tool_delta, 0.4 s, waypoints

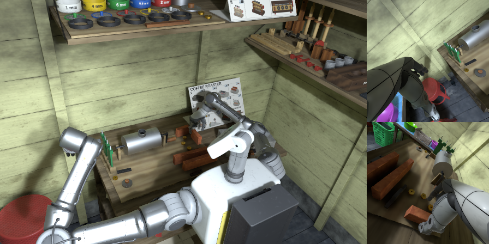R 158 1105 1480, 4 100 0, -93 4 -36, 44, tips 12 9 134, 16 91 136, 7 47 80, -11 43 71. L -381 881 917, 0 100 0, 48 0 -88, 104, tips 9 10 133, 25 -112 135, 7 -113 135, -11 -113 131. Base. Camera 1202, 4 58 82, 100 -7 0

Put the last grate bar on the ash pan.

R513504499504502523478t503515500i500482500m500500500r500500500 L500500500500500500500 B500500500
